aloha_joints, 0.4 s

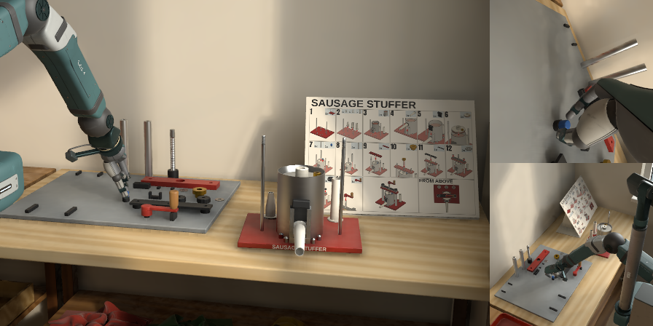R joints -89 61 80 -2 -28, 77 689 889, 29 11 -95, -36 93 0, 9, tips 15 30 125, 15 65 125, 6 43 74. Torso joints 730. Base. Camera 831 -814 1391, -27 93 -25, 96 29 1
[-1.550, 1.064, 1.402, -0.030, -0.491, 0.10, 0.015, 0.030, 0.125, 0.015, 0.065, 0.125, 0.006, 0.043, 0.074, 0.730, 0.000, 0.000, 0.000]

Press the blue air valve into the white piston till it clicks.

[-1.550, 1.065, 1.401, -0.029, -0.492, 0.00, 0.015, 0.035, 0.125, 0.016, 0.058, 0.126, 0.006, 0.043, 0.074, 0.730, 0.000, 0.000, 0.000]
